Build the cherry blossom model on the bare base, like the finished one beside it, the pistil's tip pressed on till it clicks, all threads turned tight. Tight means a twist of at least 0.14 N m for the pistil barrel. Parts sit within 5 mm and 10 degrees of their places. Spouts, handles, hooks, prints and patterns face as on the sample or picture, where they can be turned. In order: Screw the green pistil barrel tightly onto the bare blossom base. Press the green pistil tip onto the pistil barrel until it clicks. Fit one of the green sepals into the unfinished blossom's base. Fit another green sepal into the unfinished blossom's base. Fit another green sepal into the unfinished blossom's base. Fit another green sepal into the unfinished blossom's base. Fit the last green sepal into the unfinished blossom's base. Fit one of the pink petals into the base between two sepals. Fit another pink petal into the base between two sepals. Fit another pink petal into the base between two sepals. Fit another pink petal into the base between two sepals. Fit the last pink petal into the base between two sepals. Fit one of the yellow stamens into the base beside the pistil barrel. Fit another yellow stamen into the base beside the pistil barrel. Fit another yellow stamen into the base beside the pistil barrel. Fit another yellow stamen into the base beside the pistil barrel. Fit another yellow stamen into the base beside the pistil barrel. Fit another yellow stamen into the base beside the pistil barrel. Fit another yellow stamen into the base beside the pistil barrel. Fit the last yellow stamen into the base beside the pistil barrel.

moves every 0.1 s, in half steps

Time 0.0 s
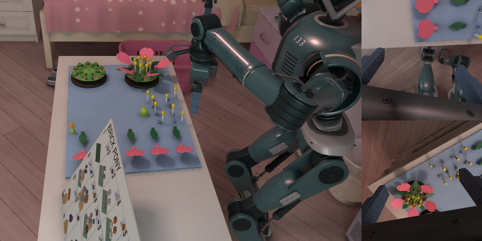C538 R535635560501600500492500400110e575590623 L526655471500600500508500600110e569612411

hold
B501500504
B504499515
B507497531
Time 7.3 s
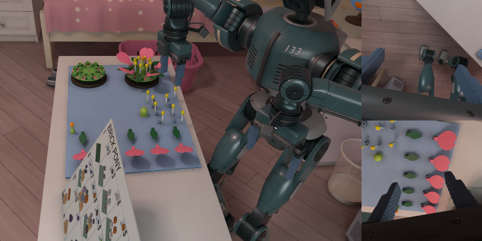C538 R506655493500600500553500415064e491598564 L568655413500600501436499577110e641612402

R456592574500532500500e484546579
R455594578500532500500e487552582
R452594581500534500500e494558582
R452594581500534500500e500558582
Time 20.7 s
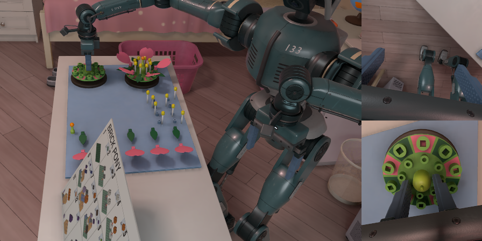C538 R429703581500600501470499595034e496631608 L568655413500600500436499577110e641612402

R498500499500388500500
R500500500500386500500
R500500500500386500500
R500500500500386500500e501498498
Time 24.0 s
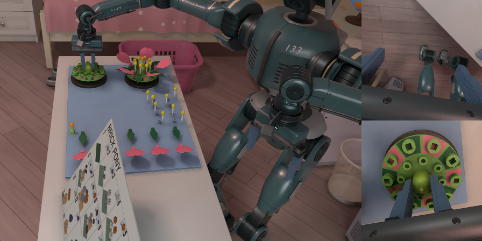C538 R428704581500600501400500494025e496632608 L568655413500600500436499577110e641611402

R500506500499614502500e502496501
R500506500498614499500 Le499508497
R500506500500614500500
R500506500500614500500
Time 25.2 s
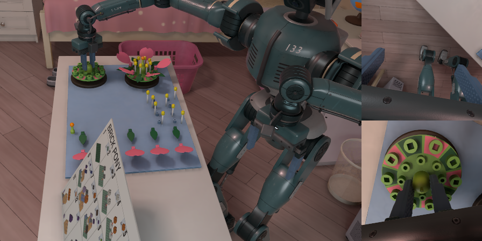C538 R428704581500600501574499567025e496631608 L569655413500600501436499577110e641612401

R500508500497614501500e500496500
R500508500497614501500
R500508500500612500500
R500508500500612500500
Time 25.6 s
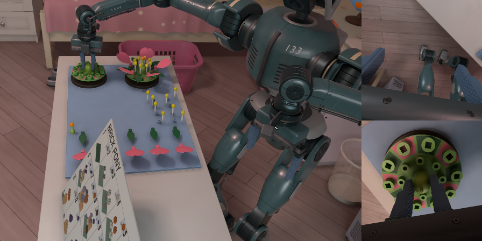C538 R428704581500600501600500492025e496630607 L569655413500600500436499577110e641612402

R500506500500614500500
R500504500498610499500
R500502500497592501500
R500502500500568500510
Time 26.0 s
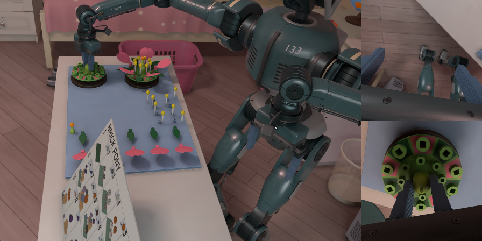C538 R428704581500600501570501428025e496631608 L568655413500600500436499577110e641612402

R500502500500536500508
hold
hold
R500498500500496500500
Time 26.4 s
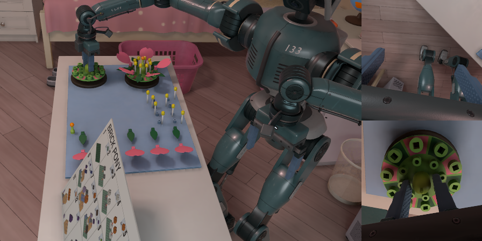C538 R428704581500600501562501422033e496631608 L568655414500600500436500577110e641612402

R500498500500478500500
R500498500500452500500
R500498500500422500500
R500498500500400500500e501494498
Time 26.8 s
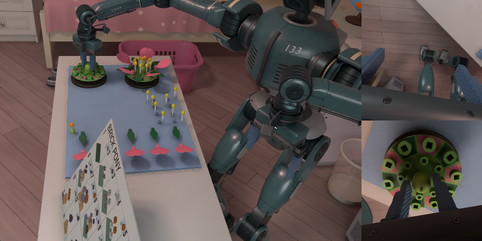C538 R428703581500600501589500454033e496631608 L568655414500600500436500577110e641612402

R500498500500388500500
R500498500502388501500
R502500501502386501500
R500498500500388500500
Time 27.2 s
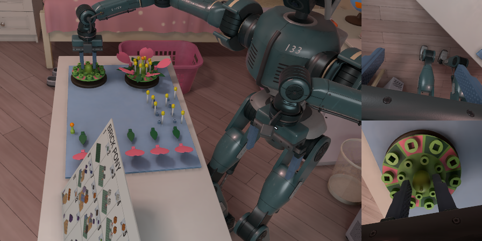C538 R429703581500600501594500533033e496631608 L568655414500600500436500577110e641612402

R500500500500386500500
R500500500500386500500
R500500500500384500500
R500500500500386500500e503496499
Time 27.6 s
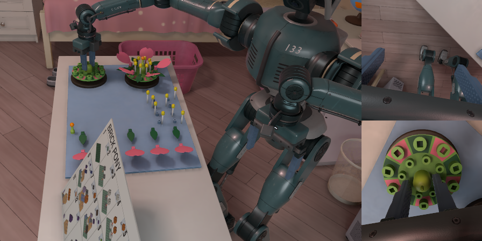C538 R428703581500600500540500592033e496631608 L568655413500600500436499577110e641612402

R501500503502386501500
R500500500501386503500
R500500500500386500500
R500500500500388500500
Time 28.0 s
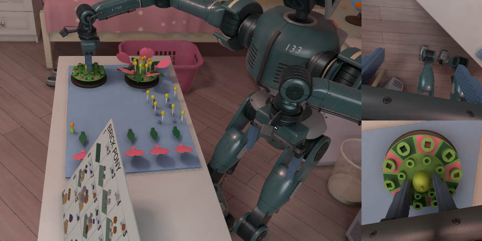C538 R428703581500600501460499592033e496631608 L568655414500600500436500577110e641612401

R500500500500388500500
R500500500500386500500e500496500 Le502500501
R499500502502386501500
R498498499502386501500
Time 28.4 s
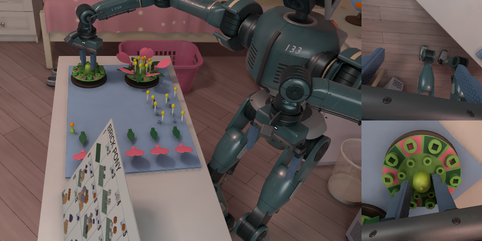C538 R428703581500600501405499533033e496631608 L568655413500600500436499577110e641612402

R500500500500388500500
R500500500500386500500
R501500503500388500500
R500500500500386500500e499496496
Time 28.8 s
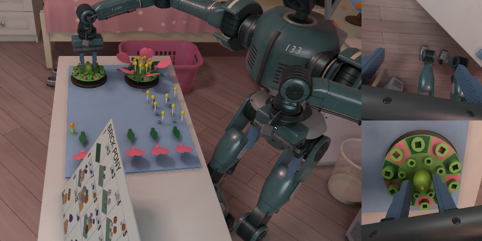C538 R429703581500600501412500453033e496632609 L568655413500600500436499577110e641612402

R500502500500388500500
R499500497502388501500
R500502500502386501500
R500502500500388500500
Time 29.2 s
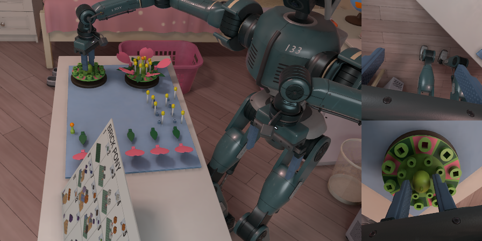C538 R428703581500600501474501404033e496632608 L568655413500600500436499577110e641612402

R499504502500408500500
R500502500500434500500
R500502500500464500500
hold
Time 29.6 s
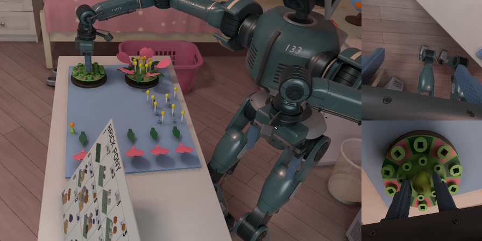C538 R428704581500600500515500401033e496632608 L568655414500600500436499577110e641612402

hold
R500500500500502500466
hold
hold
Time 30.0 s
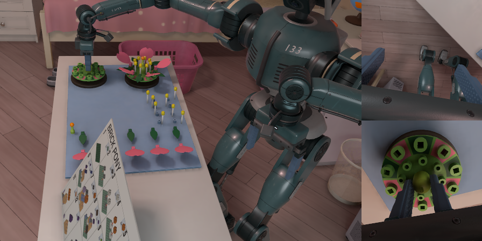C538 R428704581500600500514500401026e496632608 L568655414500600500436499577110e641612402

hold
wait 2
R500500500500522500500
R500502500500548500500
R500502500500580500500e499494497
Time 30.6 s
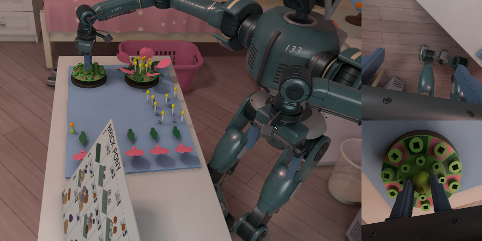C538 R428704581500600501498501400025e496632608 L568655414500600500436499577110e641612402

R500504500500602500500
R500504500500612500500
R500506500500612500500
R500506500498612499500
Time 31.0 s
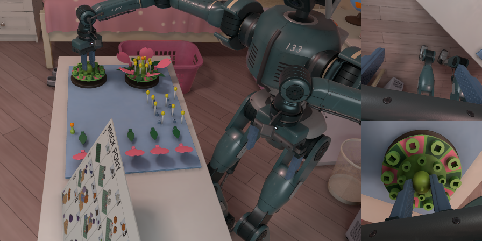C538 R428704581500600501429500429025e496632608 L568655413500600500436499577110e641611401

R500506500498614499500
R500506500498614499500
R500506500498612499500e500494500 Le499500502
R500506500498614499500
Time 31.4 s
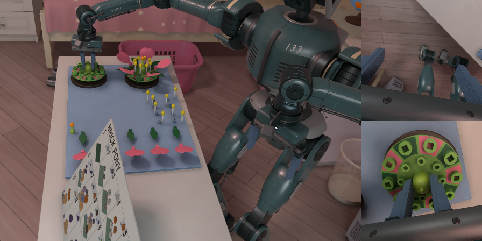C538 R428704581500600501400500503025e496631608 L568655413500600500436499577110e641611402

R500506500500614500500
R500506500500614500500
R500506500498614499500
R500506500498612499500
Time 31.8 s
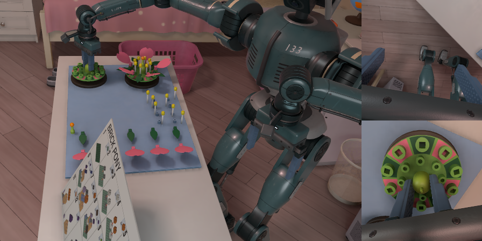C538 R428704581500600501435499576025e496631608 L568655413500600500436499577110e641611402

R500506500500614500500
R500506500498614499500
R500506500498612499500e501496498
R500506500498612499500 Le499508497
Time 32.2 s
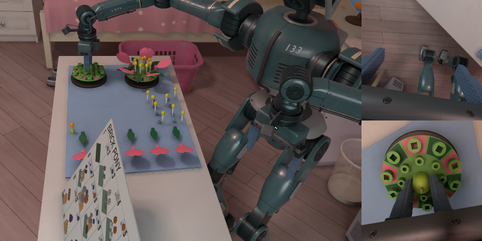C538 R428704581500600501511499599025e496631608 L568655413500600500436499577110e641611402

R500506500498614499500
R500506500498614499500
R500506500498616499500e500494500 Le500502500
R500506500497614501500
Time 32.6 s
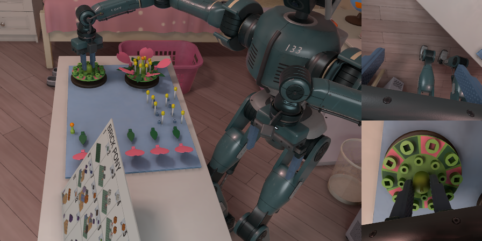C538 R428704581500600501580499559025e496631607 L568655413500600500436499577110e641612401

R500506500497614501500
R500506500497614501500
R500506500499612502500
R500504500500614500500
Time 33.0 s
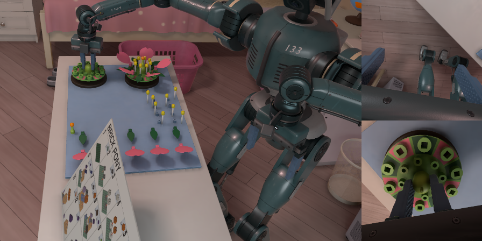C538 R428704581500600501598500482025e496631608 L568655413500600500436499577110e641612401

R500504500500610500500
R500502500499592502500
R500500500500568500510e501494498
R500500500500536500509
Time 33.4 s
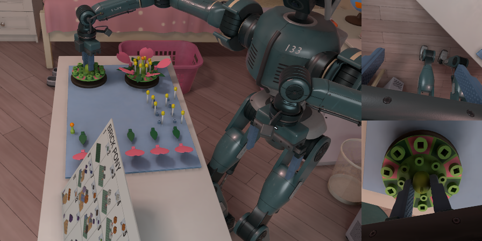C538 R428704581500600501566500425026e496631608 L568655413500600500436500577110e641612401

hold
hold
R500500500500496500500
R500498500500478500500
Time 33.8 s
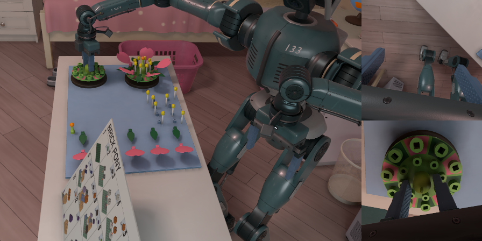C538 R428704581500600501563501422034e496630608 L568655414500600500436500577110e641612401

R500498500500452500500
R500498500500422500500
R500498500500400500500
R500498500500390500500
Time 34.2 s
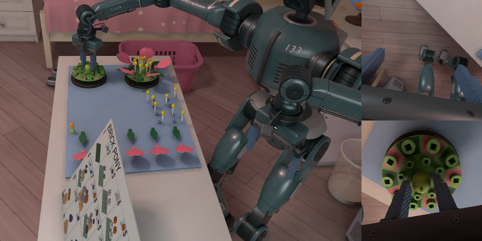C538 R428703581500600501593500463034e496631608 L568655413500600500436500577110e641612401

R500498500500388500500
R500498500500386500500e501496498
R500500500501386503500
R501500498501386503500
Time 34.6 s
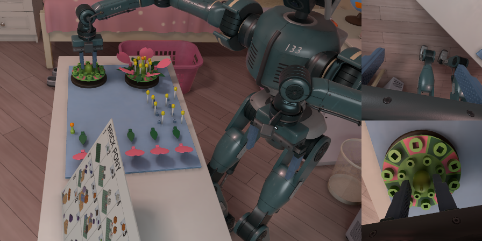C538 R428703581500600501590500543034e496631608 L568655413500600500436500577110e641612401

R500500500500388500500
R500500500500386500500
R500500500500386500500
R500500500502386501500
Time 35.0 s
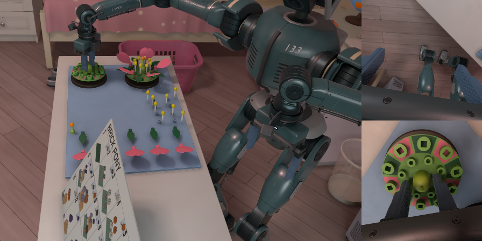C538 R428703581500600500530500595034e496631608 L568655413500600500436500577110e641612401

R499500502502386501500e501496498
R500500500500386500500
R500498500500386500500
R502500501500388500500
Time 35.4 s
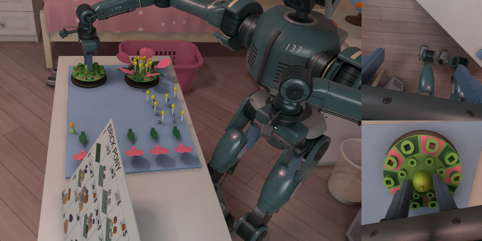C538 R428703581500600501450499587034e496631608 L568655413500600500436500577110e641612401

R500500500500388500500
R500500500502386501500
R500500500502386501500
R500500500500386500500e500494500 Le499500502
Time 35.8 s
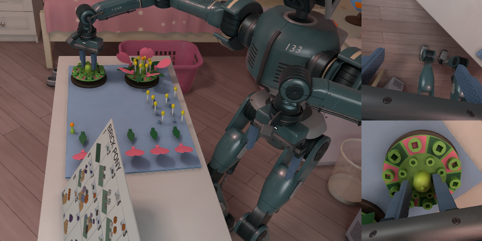C538 R429703581500600501403500522034e496632608 L568655413500600500436500577110e641612401

R499500502500388500500
R498498499500386500500
R500500500500386500500
R500502500500386500500
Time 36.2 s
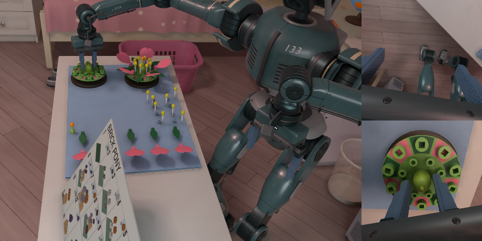C538 R428703581500600501417500444034e496631608 L568655413500600501436499577110e641612402

R500502500502386501500
R500502500502388501500
R500502500500390500500e501498498
R500502500500410500500
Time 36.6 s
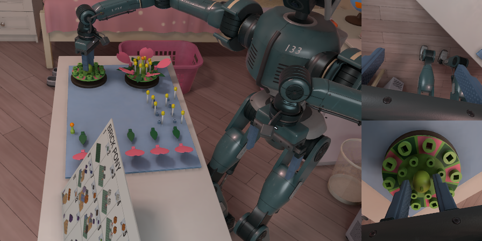C538 R429703581500600501483501401034e496632608 L568655413500600500436499577110e641612401

R500502500500432500500
R500502500500464500500
R500500500500488500500
hold
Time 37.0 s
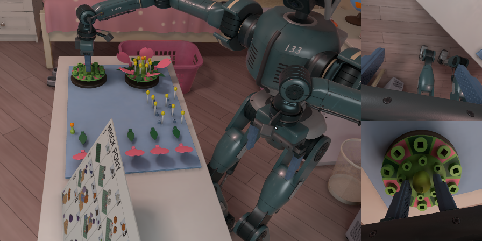C538 R428703581500600500515500401034e496632608 L568655414500600500436500577110e641612401

R500500500500500500466
hold
hold
hold
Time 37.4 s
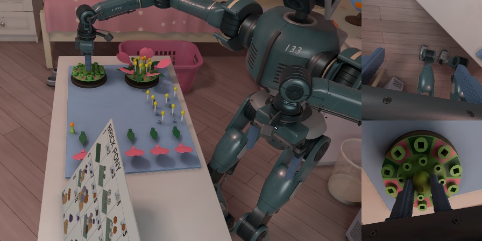C538 R428704581500600500515500401025e496632608 L568655414500600500436500577110e641612401

hold
hold
R500502500500524500500
R500502500500550500500
R500504500500578500500
